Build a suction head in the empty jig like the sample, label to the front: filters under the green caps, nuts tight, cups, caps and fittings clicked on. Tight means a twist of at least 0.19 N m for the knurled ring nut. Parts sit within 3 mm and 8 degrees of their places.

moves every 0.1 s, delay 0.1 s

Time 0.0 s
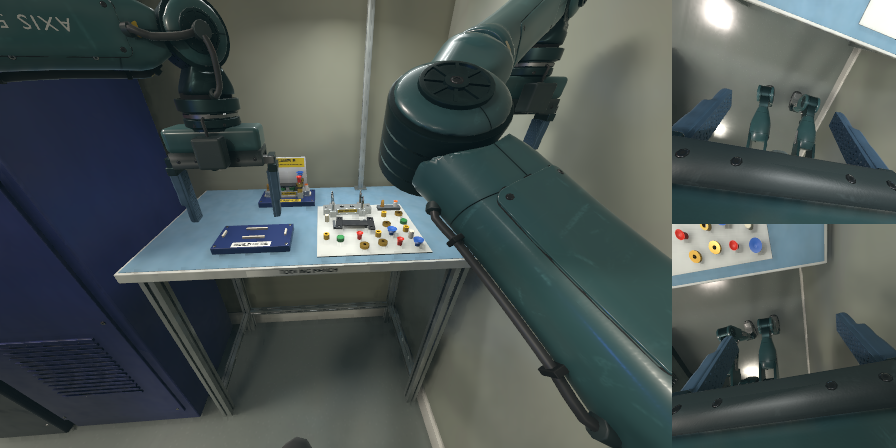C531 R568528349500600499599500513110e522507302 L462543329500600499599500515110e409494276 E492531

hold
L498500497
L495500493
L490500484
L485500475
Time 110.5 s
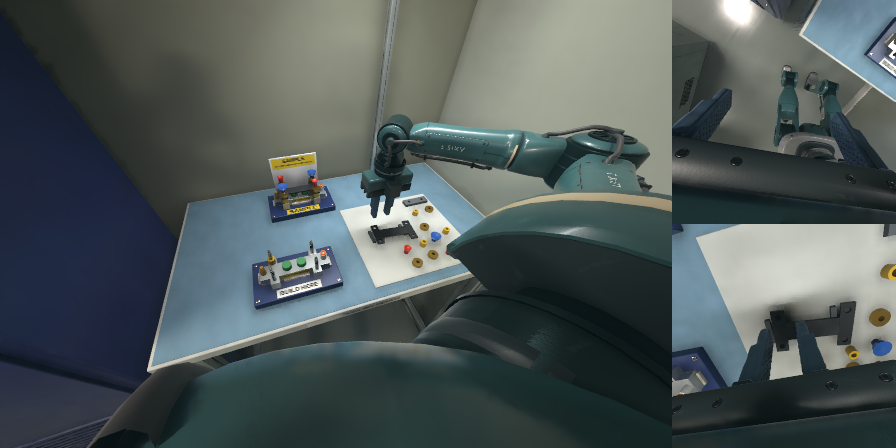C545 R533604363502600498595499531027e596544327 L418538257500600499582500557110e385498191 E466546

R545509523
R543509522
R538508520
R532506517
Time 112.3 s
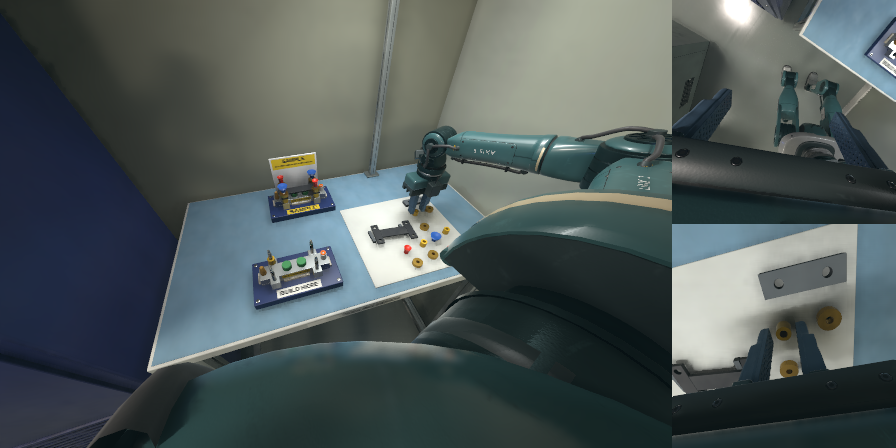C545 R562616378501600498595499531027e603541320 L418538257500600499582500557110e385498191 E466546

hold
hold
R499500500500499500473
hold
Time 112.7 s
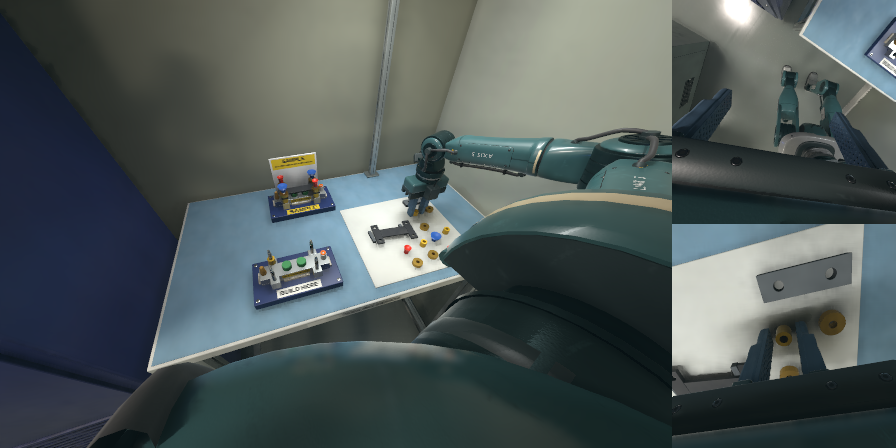C545 R562618378501600498595499531027e603542320 L418538257500600499582500557110e385498192 E466546

R500500500500500500500
hold
hold
hold
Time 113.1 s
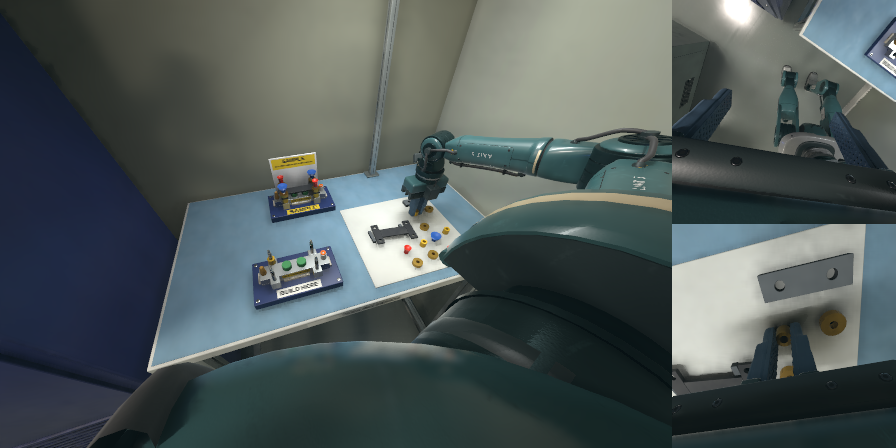C545 R561618378501600498595499531016e603542320 L418538257500600499582500557110e385498192 E466546

R500493500
R500486500
R499483499
R496484497
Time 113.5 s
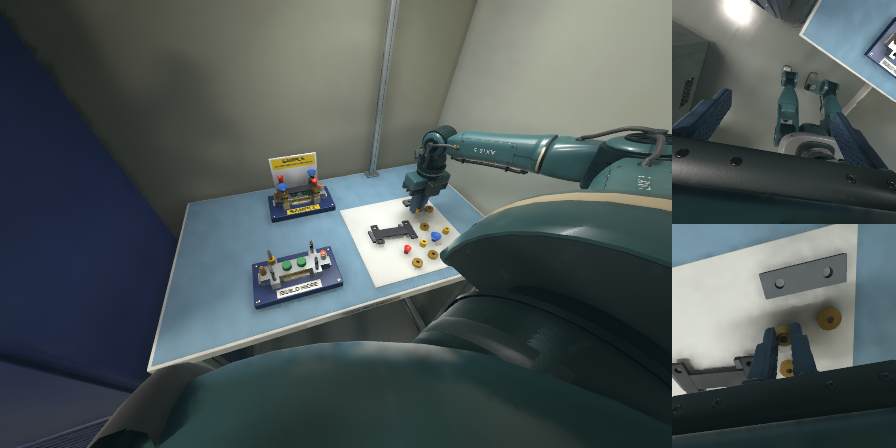C545 R562614378501600498595499531016e604541319 L418538257500600499582500557110e385498192 E466546

R490489494
R483496489
R473496482
R464492477
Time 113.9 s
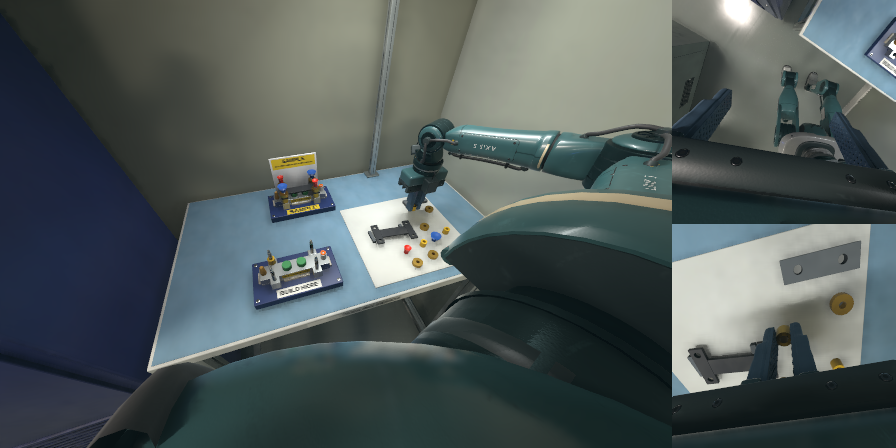C545 R556610374502600498595499531016e604540319 L418538257500600499582500557110e385498191 E466546

R459489474
R457489472
R457489471e489502513
R457488472500500501500
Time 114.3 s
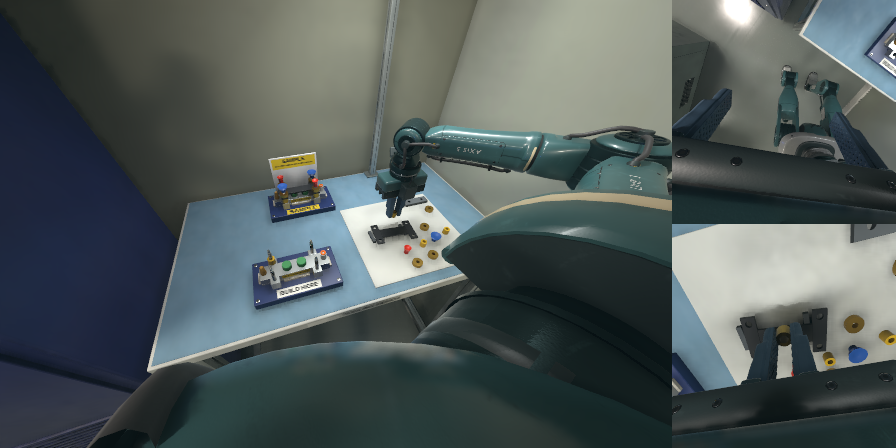C545 R538605362502600499595498531016e601542322 L418538257500600499582500557110e385498192 E466546

R457488472
R457489471
R457489472
R457488471
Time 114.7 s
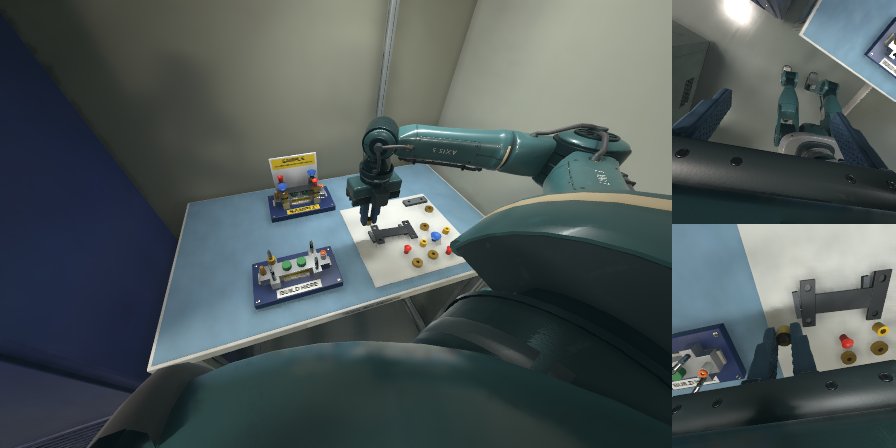C545 R519600350502600500595498531016e593544329 L418538257500600499582500557110e385498192 E466546

R457489472
R457489471
R457490471
R456492471
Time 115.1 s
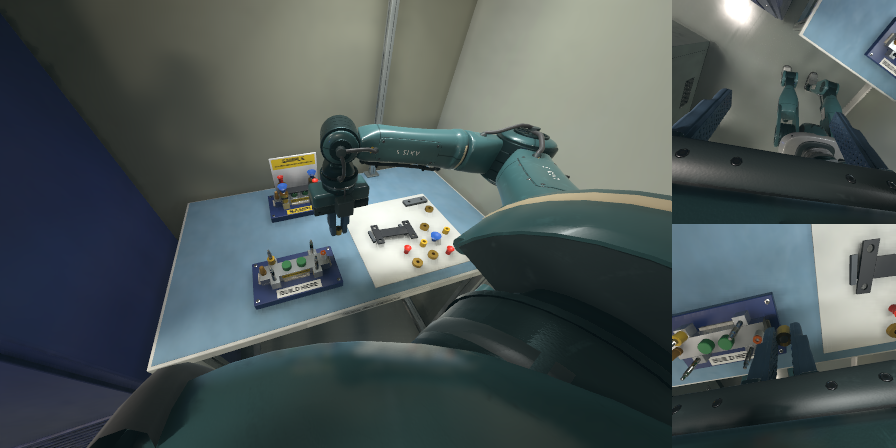C545 R500595337502600500595498531016e577548339 L418538257500600499582500557110e385498192 E466546

R456495471
R457496471
R460497473e450500505
R462498475e453499502
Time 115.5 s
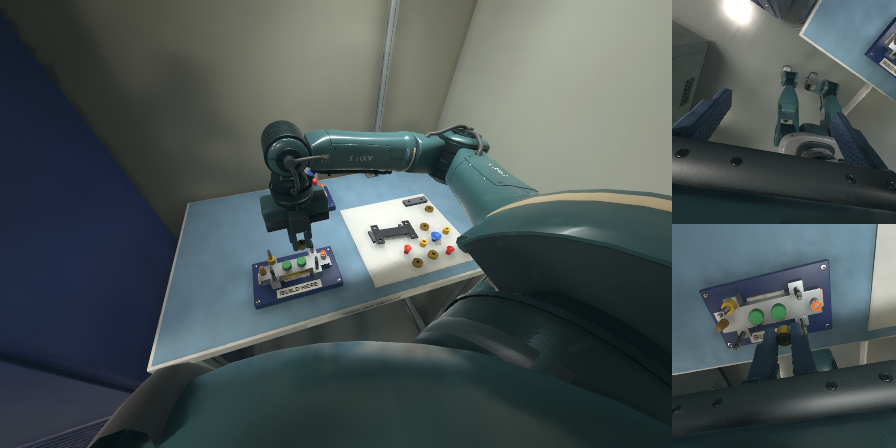C545 R481592325502600501595498531016e555550345 L418538257500600499582500557110e385498192 E466546

R469500479
R477503484
R486506491
R494507496500500500500
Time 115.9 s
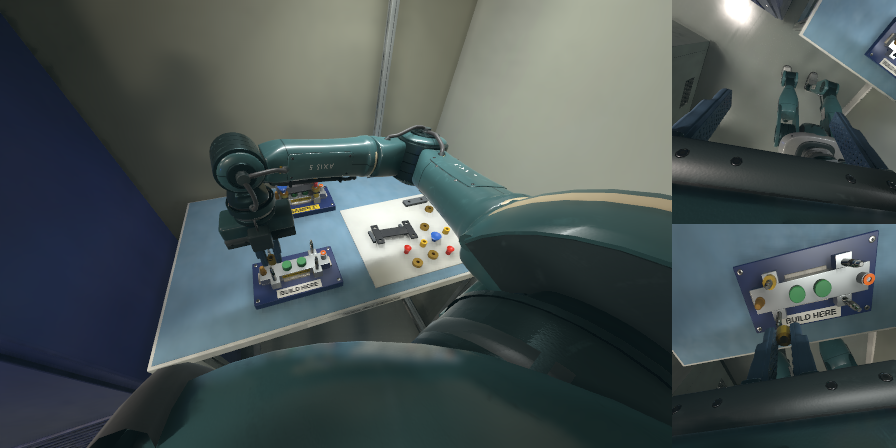C545 R469593316502600501595498531016e538551345 L418538257500600499582500557110e385498192 E466546

R498504499
hold
hold
R500501500
R500503500
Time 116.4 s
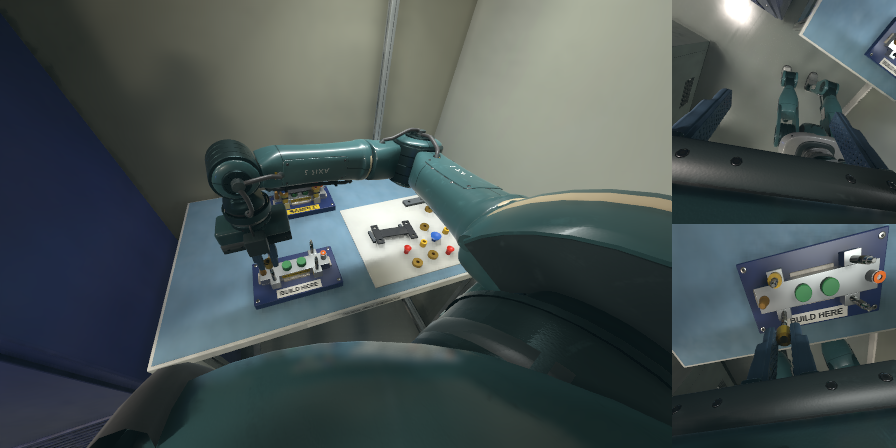C545 R468595316502600501595498531016e536552344 L418538257500600499582500557110e385498192 E466546

R500504500
R500505500
R500505500
R500505500
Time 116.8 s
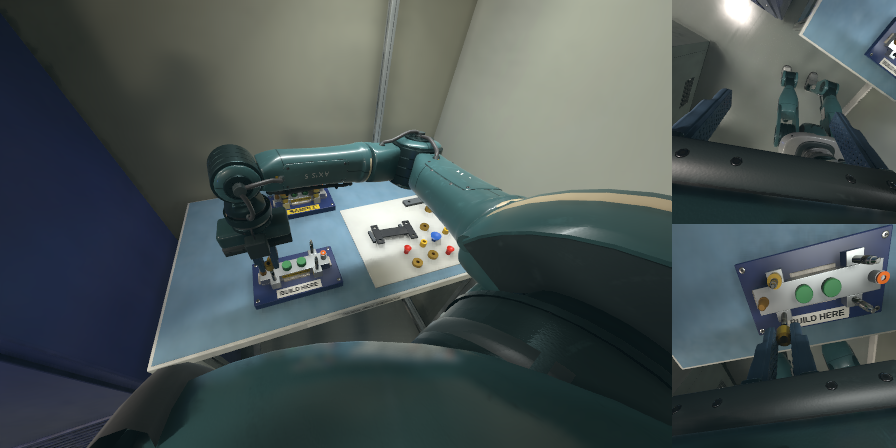C545 R468597316502600501595498531016e536552344 L418538257500600499582500557110e385498192 E466546

R500505500
R500506500
R500506500
R500505501
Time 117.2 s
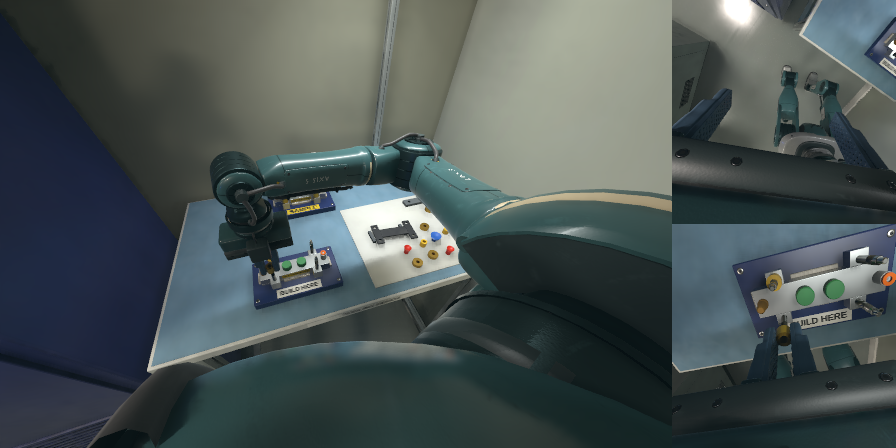C545 R468599316502600501595498531016e536553344 L418538257500600499582500557110e385498192 E466546

R500506500
R500505500
R500505500
R500505500
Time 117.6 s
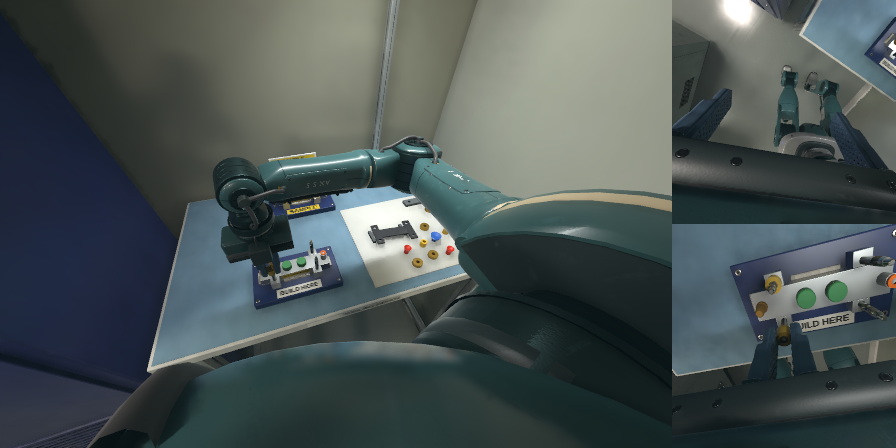C545 R468601316502600501595498531016e536555344 L418538257500600499582500557110e385498192 E466546

R500505500
R500505500
R500506500
R500506500
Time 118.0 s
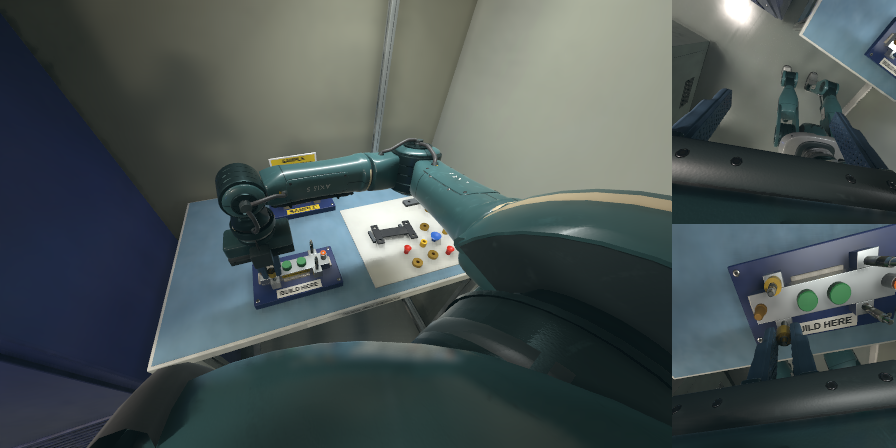C545 R468603316502600501595498531016e537556344 L418538257500600499582500557110e385498192 E466546

R500508500
R500507500
R500505500
R500504500
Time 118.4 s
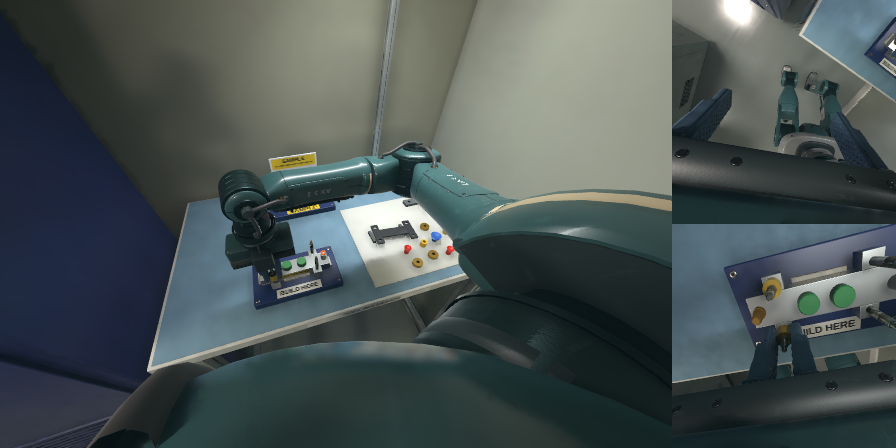C545 R468606316502600501595498531016e537557343 L418538257500600499582500557110e385498191 E466546

R500505500
R500506500
R500505500
R500503500
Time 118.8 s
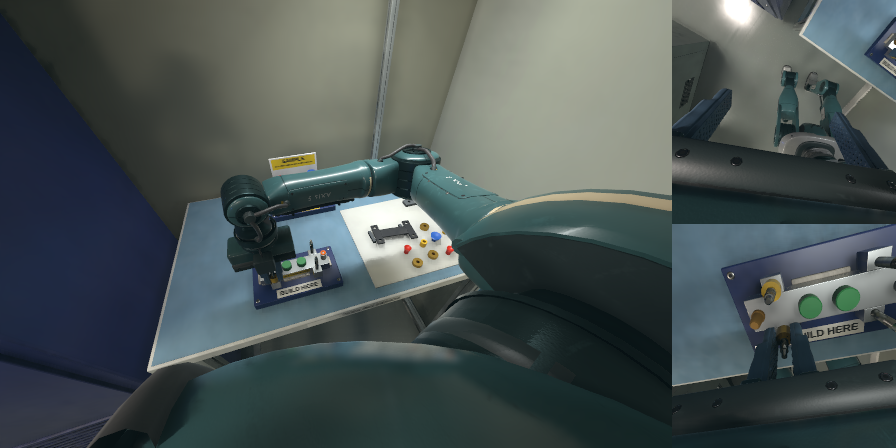C545 R468608316502600501595498531016e537558343 L418538257500600499582500557110e385498191 E466546

hold
hold
R500500500
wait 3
R500500500500500500510
R500500500500500500509
hold
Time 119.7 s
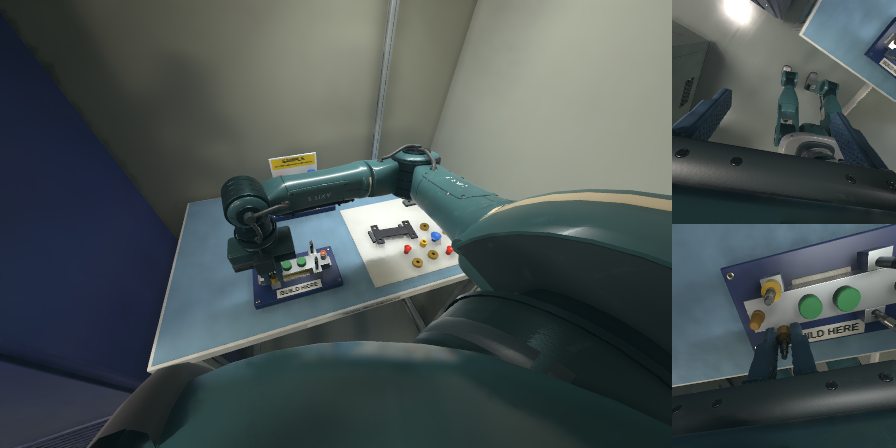C545 R468608316502600501595498531018e537558343 L418538257500600499582500557110e385498192 E466546

hold
R500498500
R500492500
R500482500
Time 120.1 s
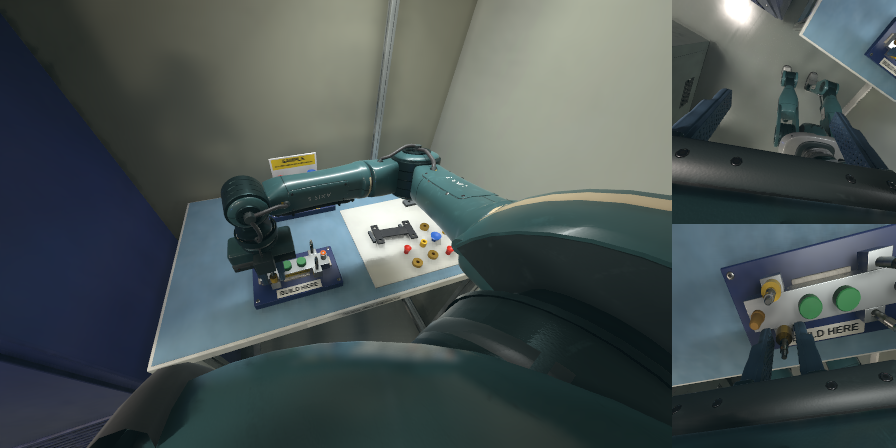C545 R468608316502600501595498531025e537558343 L418538257500600499582500557110e385498191 E466546

R502469500
R507463502
R515469505
R526481509e528480505
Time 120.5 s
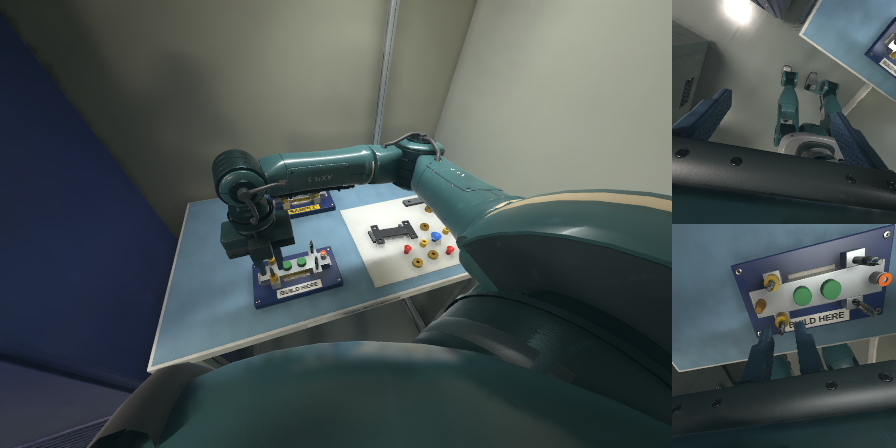C545 R469596316502600501595498531025e538552344 L418538257500600499582500557110e385498192 E466546

R537494513e544485503
R546504516e555494498
R550509517e558498492
R551511518
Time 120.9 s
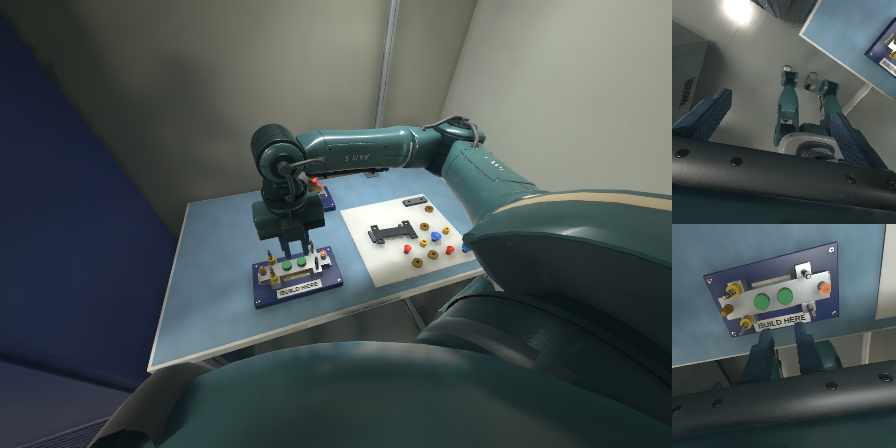C545 R485592322502600501595498531025e555546345 L418538257500600499582500557110e385498191 E466546

R551511518
R552512517
R552513518
R551513518
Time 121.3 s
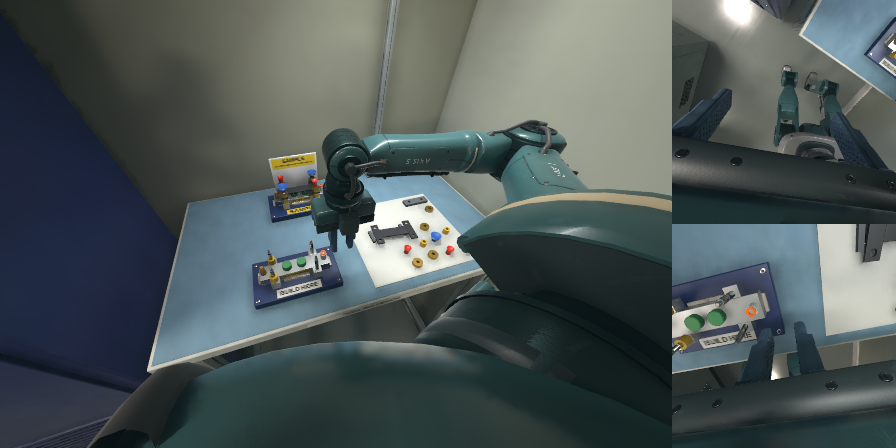C545 R507597329502600500595498531025e582545337 L418538257500600499582500557110e385498191 E466546

R551512518
R552512518
R552512518
R551512518
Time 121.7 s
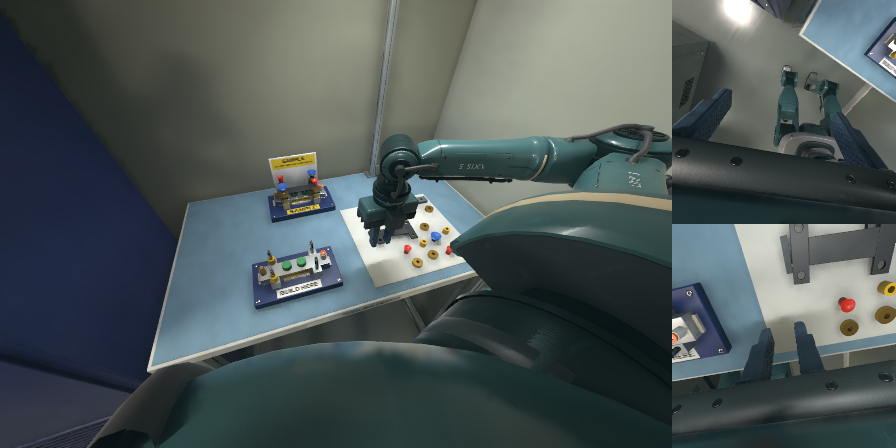C545 R530603337501600499595499531025e603540321 L418538257500600499582500557110e385498191 E466546

R548512517
R544511515
R536508512
R528506510
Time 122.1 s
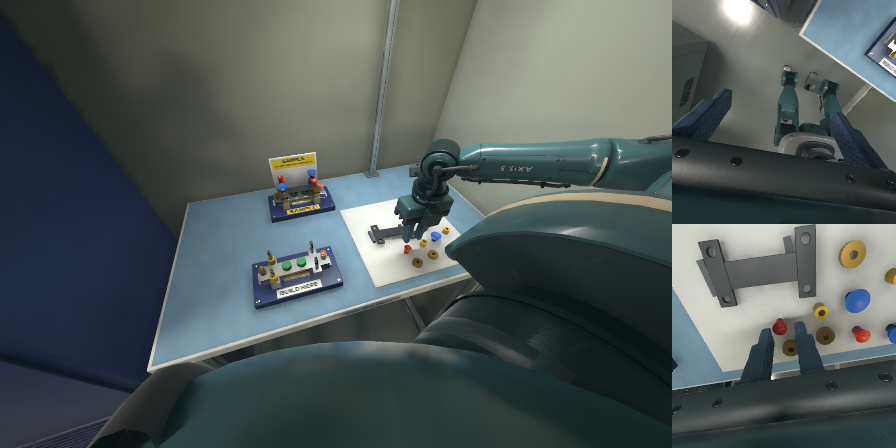C545 R551608344501600499595499531025e613534307 L418538257500600499582500557110e385498191 E466546

R518504506
R510502504
R504501502
hold
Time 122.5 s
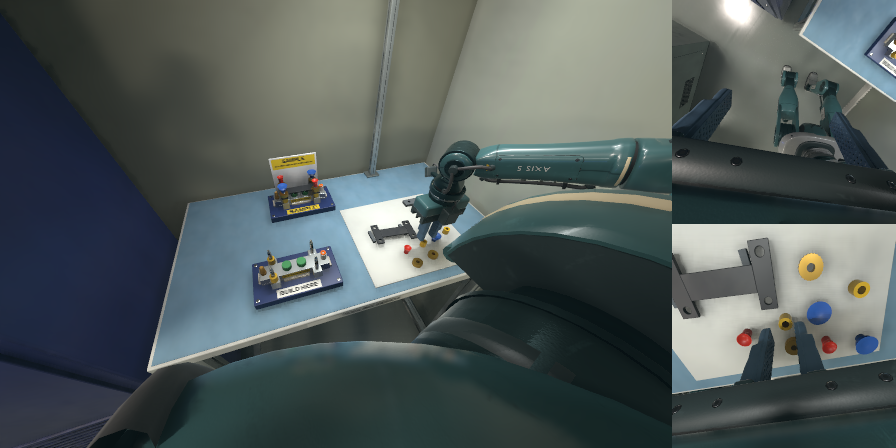C545 R559610347501600498595500531025e615531302 L418538257500600499582500557110e385498192 E466546

hold
R499506500
R499512500
R500515500
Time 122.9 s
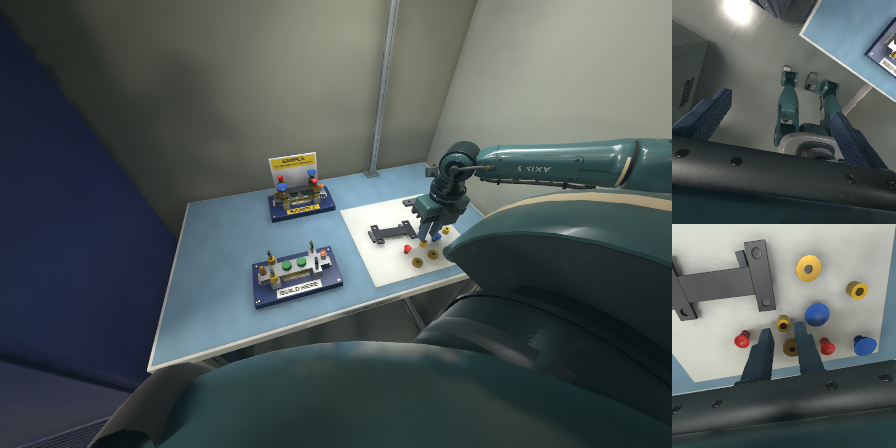C545 R560611347501600499595499531025e615531303 L418538257500600499582500557110e385498192 E466546

R500515500
R500511500
R500506500
R500503500
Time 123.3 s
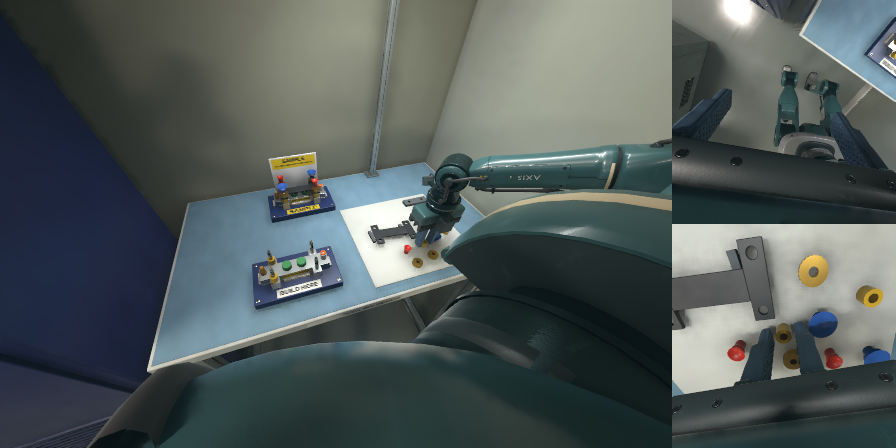C545 R560617347501600498595499531025e614532305 L418538257500600499582500557110e385498191 E466546

hold
hold
R500500500499500500476
hold
